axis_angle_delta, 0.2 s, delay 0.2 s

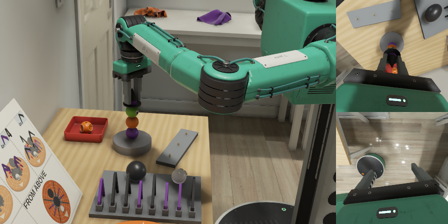R 400 -528 1154, 0 0 -100, 0 -100 0, 110. L 611 90 965, 0 1 -100, 77 64 0, 28. Base. Camera 692 1273 1493, -14 -89 -43, -99 14 4

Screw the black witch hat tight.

right position: 0.1 0.0 0.0; rotation: -0.83 -0.55 0.08 0.1
left position: 0.1 0.0 -0.2; rotation: 0.01 -0.02 -1.00 6.1; gripper: 4.3
base: 0.0 0.0 0.0
